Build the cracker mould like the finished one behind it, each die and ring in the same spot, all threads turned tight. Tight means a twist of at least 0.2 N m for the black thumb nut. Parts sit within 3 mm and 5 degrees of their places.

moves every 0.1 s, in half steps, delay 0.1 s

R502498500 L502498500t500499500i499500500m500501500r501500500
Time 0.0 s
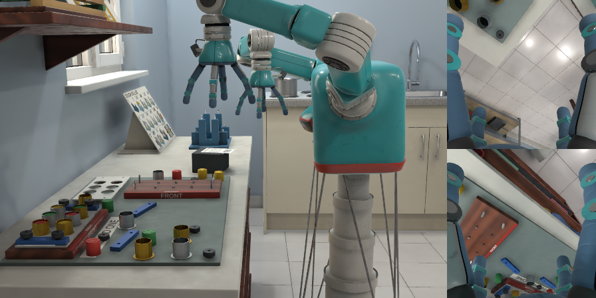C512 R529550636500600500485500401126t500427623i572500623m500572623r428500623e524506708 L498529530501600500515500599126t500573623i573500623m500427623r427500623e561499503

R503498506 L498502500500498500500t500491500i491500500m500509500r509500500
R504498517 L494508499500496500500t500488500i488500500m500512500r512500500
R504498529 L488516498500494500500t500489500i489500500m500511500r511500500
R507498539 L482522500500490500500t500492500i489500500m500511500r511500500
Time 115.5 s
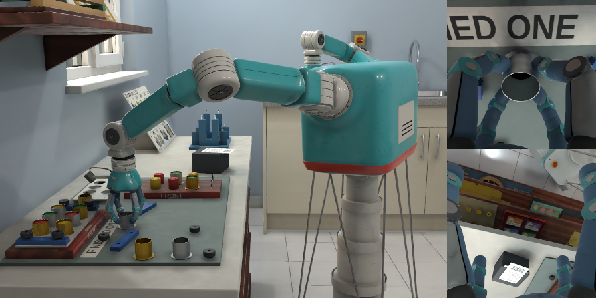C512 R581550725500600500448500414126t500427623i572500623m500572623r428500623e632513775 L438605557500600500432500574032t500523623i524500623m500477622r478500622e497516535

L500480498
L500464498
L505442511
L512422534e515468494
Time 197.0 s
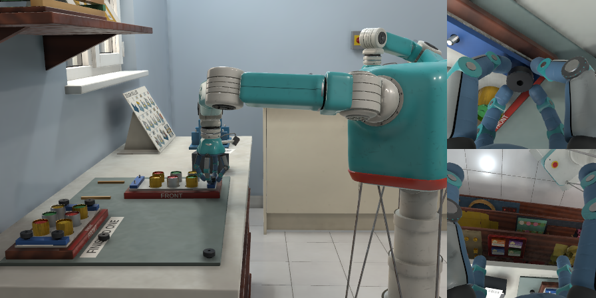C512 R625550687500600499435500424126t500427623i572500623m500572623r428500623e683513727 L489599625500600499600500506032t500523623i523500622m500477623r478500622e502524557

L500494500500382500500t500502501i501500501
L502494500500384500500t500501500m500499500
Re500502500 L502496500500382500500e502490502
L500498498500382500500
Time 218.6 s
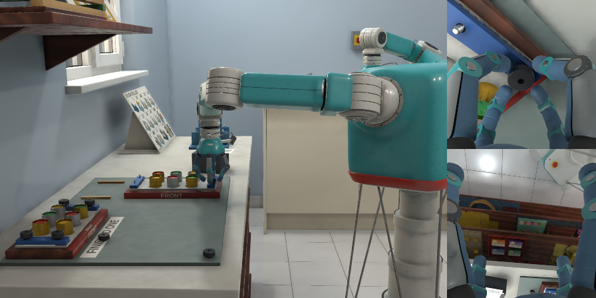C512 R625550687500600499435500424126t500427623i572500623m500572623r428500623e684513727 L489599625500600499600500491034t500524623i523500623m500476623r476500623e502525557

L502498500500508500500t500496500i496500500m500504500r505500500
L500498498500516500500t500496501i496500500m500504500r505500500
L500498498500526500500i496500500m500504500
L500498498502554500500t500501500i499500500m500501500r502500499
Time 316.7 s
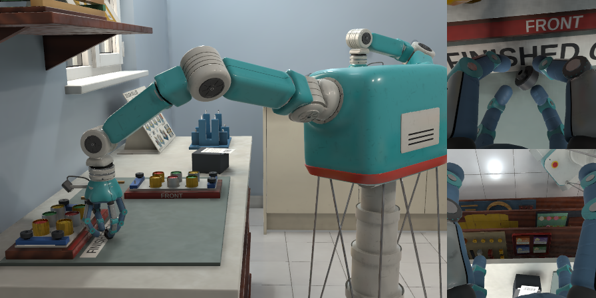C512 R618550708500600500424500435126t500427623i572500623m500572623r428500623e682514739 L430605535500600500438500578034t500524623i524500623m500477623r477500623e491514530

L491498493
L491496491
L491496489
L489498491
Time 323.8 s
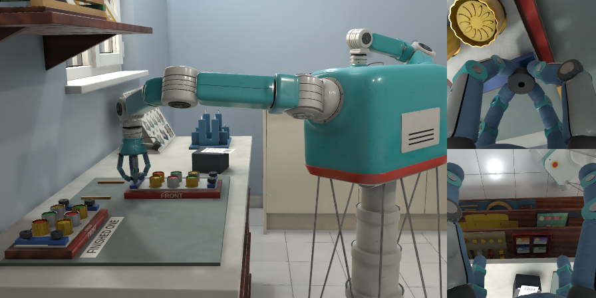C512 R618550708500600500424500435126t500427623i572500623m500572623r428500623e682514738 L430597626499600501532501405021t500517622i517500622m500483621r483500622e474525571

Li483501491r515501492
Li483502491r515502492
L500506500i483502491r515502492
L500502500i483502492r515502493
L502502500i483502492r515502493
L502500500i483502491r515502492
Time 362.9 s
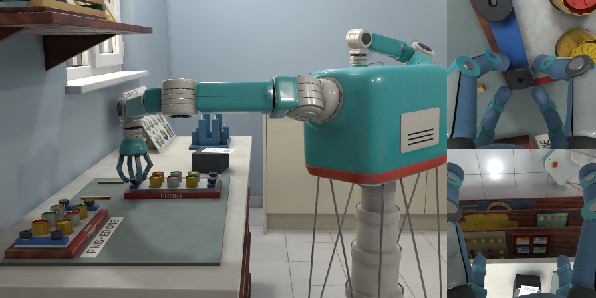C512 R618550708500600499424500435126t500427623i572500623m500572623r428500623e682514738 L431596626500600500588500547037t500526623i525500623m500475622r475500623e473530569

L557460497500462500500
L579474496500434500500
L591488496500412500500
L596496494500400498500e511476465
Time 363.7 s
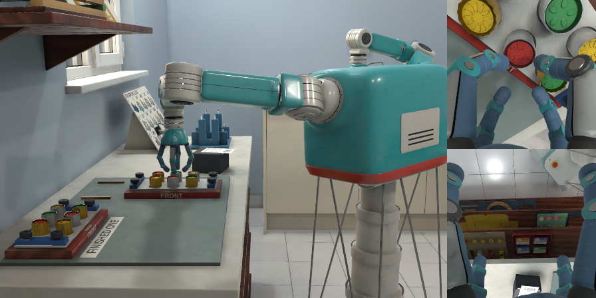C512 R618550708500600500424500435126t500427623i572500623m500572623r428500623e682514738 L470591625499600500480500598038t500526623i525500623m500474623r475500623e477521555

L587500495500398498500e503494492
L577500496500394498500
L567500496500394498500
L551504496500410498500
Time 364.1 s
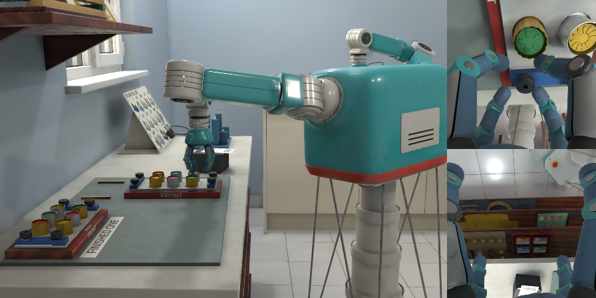C512 R618550708500600500424500435126t500427623i572500623m500572623r428500623e682514738 L485591624500600500418500557038t500526623i525500623m500474623r475500623e477520554

L534506498500434500500
L520504499500460500500
hold
L500498498500496500500
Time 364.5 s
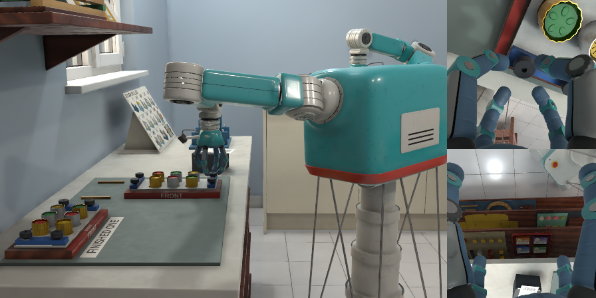C512 R618550708500600500424500435126t500427623i572500623m500572623r428500623e682514738 L489592624500600500407500536038t500526623i525500623m500474623r475500623e477521555

hold
hold
L502500502
L503506506
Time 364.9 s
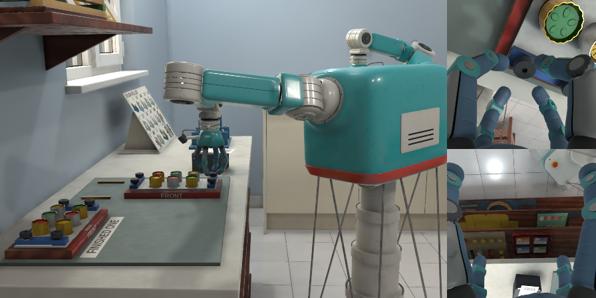C512 R618550708500600500424500435126t500427623i572500623m500572623r428500623e682514738 L489592624500600500406500535038t500526623i525500623m500474623r475500623e477521555

L503516506
L501524504
L500524500
L500520498
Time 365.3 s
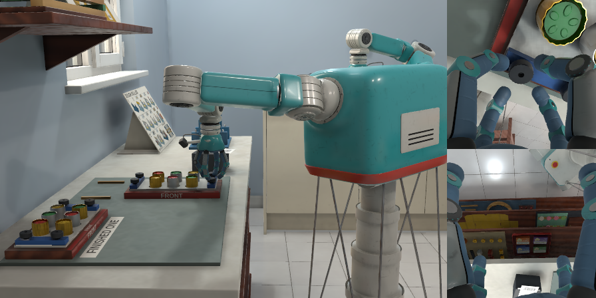C512 R618550708500600500424500435126t500427623i572500623m500572623r428500623e682514738 L489597625500600500406500535038t500526623i525500623m500474623r475500623e476524557

L502512498
hold
hold
hold
L500496500500504500500t500492500i492500500m500508500r508500500
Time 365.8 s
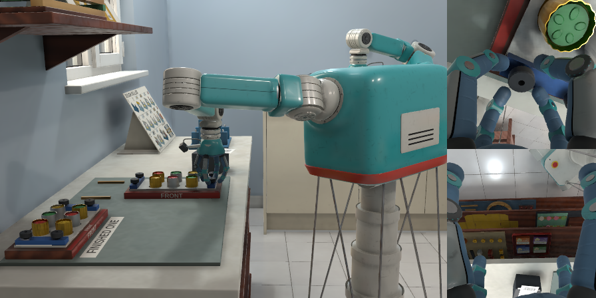C512 R618550708500600500424500435126t500427623i572500623m500572623r428500623e682514738 L489599625500600500406500535038t500526623i525500623m500474623r475500623e476524557

L500496500500508500500t500489500i489500500m500511500r511500500
L500498500500516500500t500490500i489500500r511500500
L500498498500528500500t500496499i494500498m500505498r506500498
L502498498500562500500t500489493i482500489m500517490r517500490e500494500
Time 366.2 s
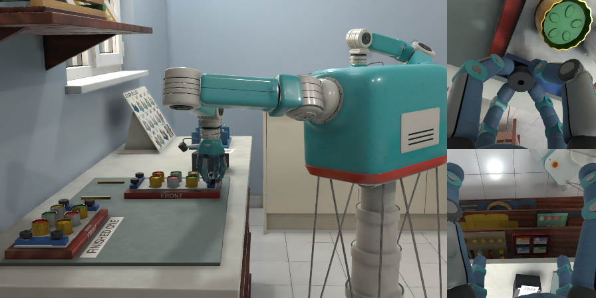C512 R618550708500600500424500435126t500427623i572500623m500572623r428500623e682514738 L489599625500600500410500544023t500518624i519500624m500481624r482500624e476524557

L502498498500598500500t500480487i470500479m500529480r528500480
L500498500500614500500t500476483i467500474m500532476r533500475
L500496500500616500500t500476483i467500474m500533475r533500474
L500496498502616502500i466500474r533500474
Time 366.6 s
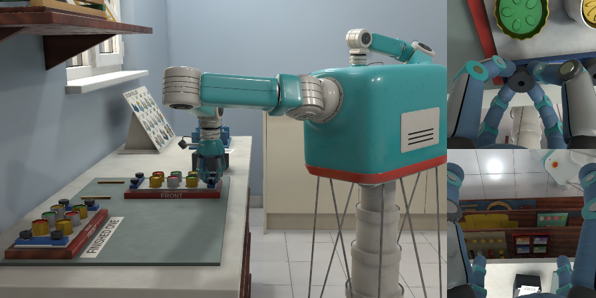C512 R618550708500600500424500435126t500427623i572500623m500572623r428500623e682514738 L489599625500600500470500595020t500516622i516500622m500483621r483500622e476524558

L500496498502618502500t500476483i466500473m500534474r534500473e502494500
L500494498500618500500
L500494498500618500500
L500496498500616502500
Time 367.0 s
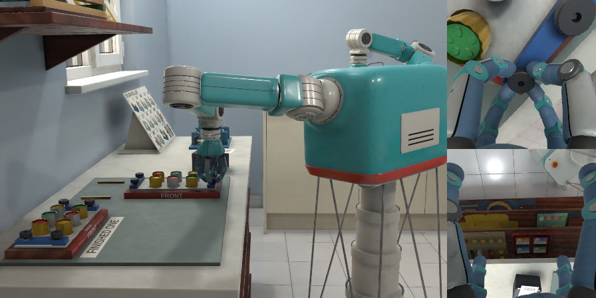C512 R618550708500600499424500435126t500427623i572500623m500572623r428500623e682514738 L489599625500600500544500590019t500516622i516500622m500483621r483500622e476524557

L500496498500616502500
L500496500500618500500e500494502
L500496500500612500500
L500498498500470500500
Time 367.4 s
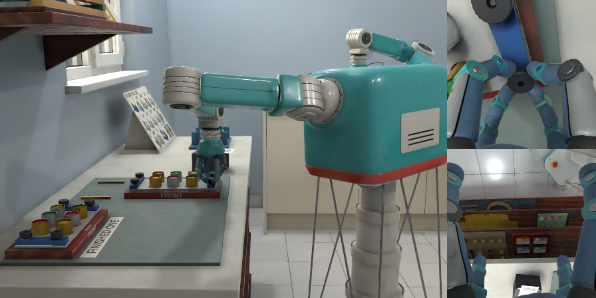C512 R618550708500600500424500435126t500427623i572500623m500572623r428500623e682514738 L489599625500600500597500526019t500516621i516500622m500483621r484500622e476523558

hold
hold
hold
hold
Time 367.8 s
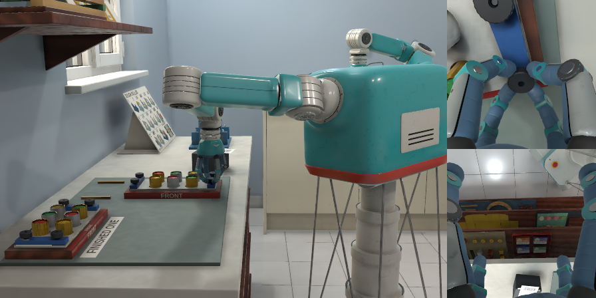C512 R618550708500600500424500435126t500427623i572500623m500572623r428500623e682514738 L489599625500600500588500548020t500516621i517500622m500483621r483500621e476524558

L500498498500518500500
L500498498500534502500
L500498498500540502500
L500498498500538500500
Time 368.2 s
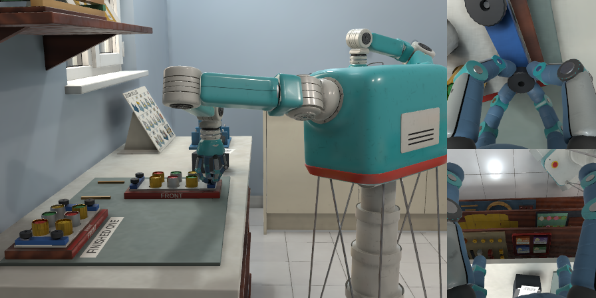C512 R618550708500600499424500435126t500427623i572500623m500572623r428500623e682514738 L489600625500600500594501533019t500516621i517500622m500483621r484500621e476524558

L500498498500530500500
L500496498500518500500
hold
L500498500500504500500
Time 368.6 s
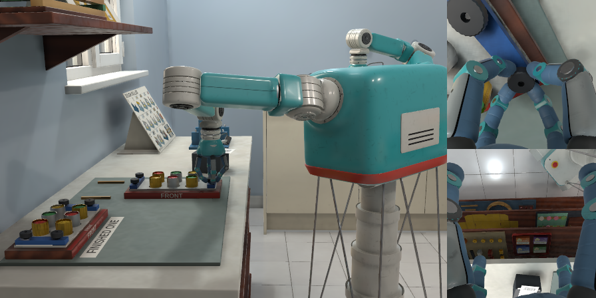C512 R618550708500600499424500435126t500427623i572500623m500572623r428500623e682514738 L489599625500600500599500516019t500516621i517500622m500483621r484500621e476524558

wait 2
Lt500487493i480500489m500519489r519500489
Lt500500501i499500500m500501500r501500500
Lt500501500i501500500m500499500r499500500
Lt500502500i502500500m500498500r498500500
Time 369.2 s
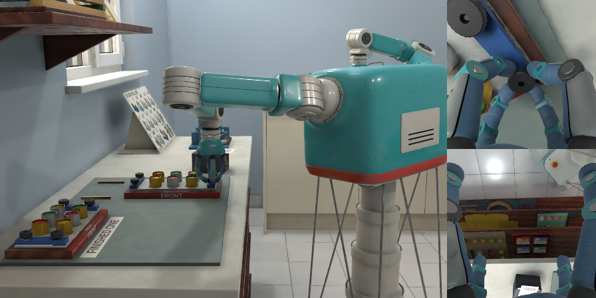C512 R618550708500600500424500435126t500427623i572500623m500572623r428500623e682514738 L489599625500600500599500515023t500518623i518500622m500482622r482500622e476524558

Lt500503499i503500500m500497500r497500500
Lt500508500i509500500m500492500r492500500
Lt500513501i512500501m500488501r488500501
Lt500510501m500490501
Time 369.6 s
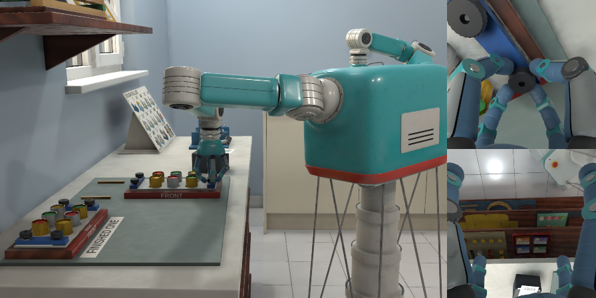C512 R618550708500600500424500435126t500427623i572500623m500572623r428500623e682514738 L489600625500600500599500515033t500523622i523500622m500477622r477500622e476524558

hold
Li504500500
L500486498i504500500m500498500
L500466498
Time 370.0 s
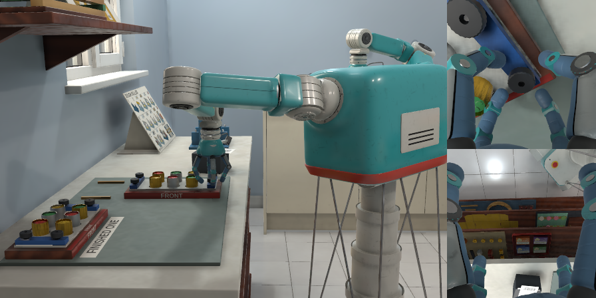C512 R618550708500600500424500435126t500427623i572500623m500572623r428500623e682514738 L489599625500600500599500515048t500531623i531500623m500469623r469500623e476524557

L502442498i501500500
L502420498
L502410498i499500500
L502414498
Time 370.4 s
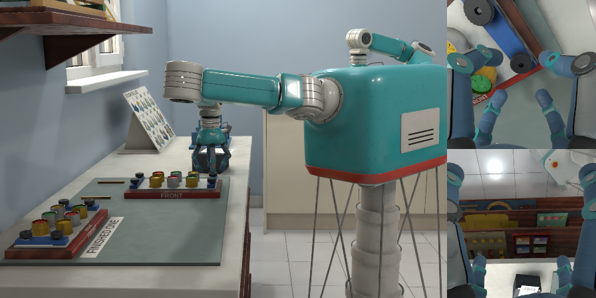C512 R618550708500600500424500435126t500427623i572500623m500572623r428500623e682514738 L489586625500600500599500515049t500531623i533500623m500468623r469500623e478518555

L500428498
L500448500
L500468500
hold
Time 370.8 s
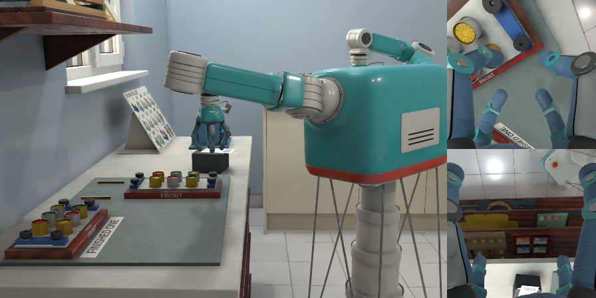C512 R618550708500600500424500435126t500427623i572500623m500572623r428500623e682514738 L489573625500600500599500515049t500531623i532500623m500468623r469500623e479514554

hold
hold
hold
L502498498
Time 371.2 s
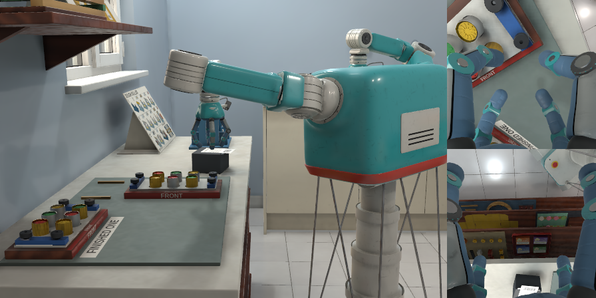C512 R618550708500600500424500435126t500427623i572500623m500572623r428500623e682514738 L489572625500600500599500515049t500531623i532500623m500468623r469500623e479514554

hold
hold
hold
hold
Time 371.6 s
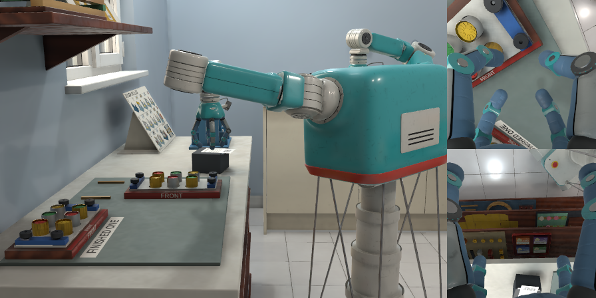C512 R618550708500600500424500435126t500427623i572500623m500572623r428500623e682514738 L489572625500600500599500515049t500531623i532500623m500468623r469500623e479514554

hold
hold
hold
hold
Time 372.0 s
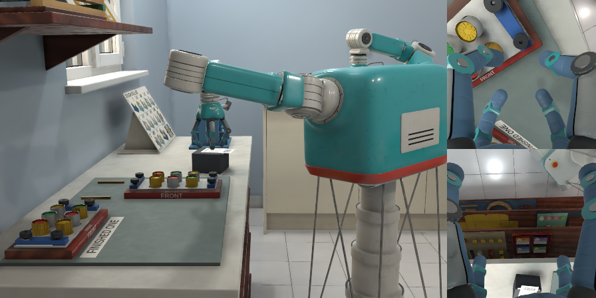C512 R618550708500600500424500435126t500427623i572500623m500572623r428500623e682514738 L489572625500600500599500515049t500531623i532500623m500468623r469500623e479514554

done
